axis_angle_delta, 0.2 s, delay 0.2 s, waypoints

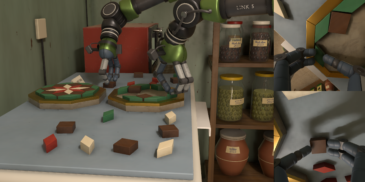R 631 -176 26, 0 0 -100, -12 -99 0, 33, tips 0 -25 130, 12 25 131, -12 25 131. L 410 30 46, 0 1 -100, 71 -70 0, 14, tips 0 16 129, 12 -16 131, -12 -16 131. Base. Camera 373 928 273, 14 -96 -24, -99 -14 -2

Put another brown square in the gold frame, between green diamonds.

right position: 0.0 0.0 -0.1; rotation: 0.03 -0.98 -0.21 0.1; gripper: 3.3; thumb: 0.0 0.0 0.0; index: 0.0 0.0 0.0; middle: 0.0 0.0 0.0
left position: -0.2 0.1 -0.3; rotation: -0.83 -0.38 0.40 0.3; gripper: 0.0; thumb: 0.0 -0.5 -0.3; index: 0.0 0.5 -0.2; middle: 0.0 0.5 -0.2
base: 0.0 0.0 0.0
